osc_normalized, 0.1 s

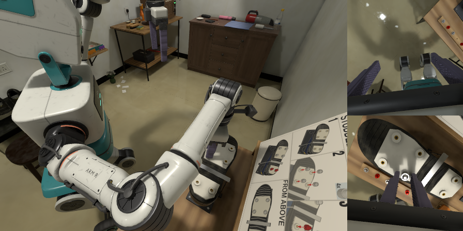R 485 -322 171, 0 0 -100, -48 -88 0, 28. L 433 81 387, 0 0 -100, 0 -100 0, 128. Base. Camera 251 -575 660, 25 67 -70, 93 -36 0

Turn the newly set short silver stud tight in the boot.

[-0.001, -0.002, -0.004, -0.001, 0.000, 0.271, 0.66, 0.000, 0.000, 0.000, 0.000, 0.000, 0.000, -1.00, 0.000, 0.000, 0.000]
